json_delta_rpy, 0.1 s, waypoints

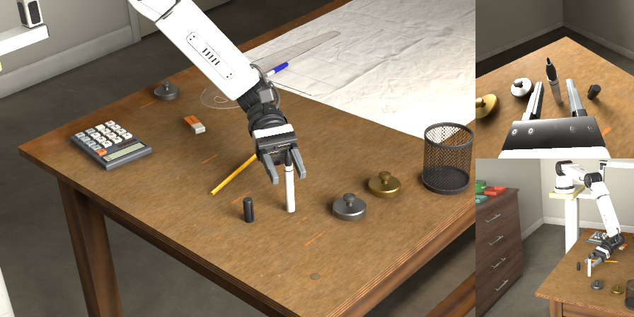R 628 319 70, 82 -48 -31, -50 -87 0, 36. Camera 1405 -488 777, -64 57 -51, 70 71 -8

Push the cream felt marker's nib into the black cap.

{"arm": {"position": {"x": -35.8, "y": 5.1, "z": -3.6}}}
